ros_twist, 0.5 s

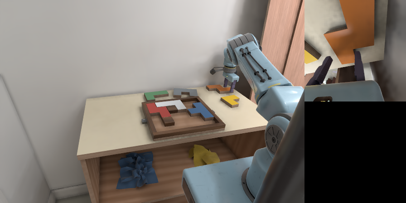R 713 -262 30, 0 0 -100, 100 -6 0, 60. Base. Camera -167 384 486, 85 -19 -49, -22 -98 0

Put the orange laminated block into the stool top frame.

twist: {linear: {x: -0.001, y: 0.000, z: -0.016}, angular: {x: 0.00, y: 0.00, z: 0.00}}
gripper: {position: 0.060}
cmd_vel: {linear: {x: 0.000, y: 0.000}, angular: {z: 0.000}}
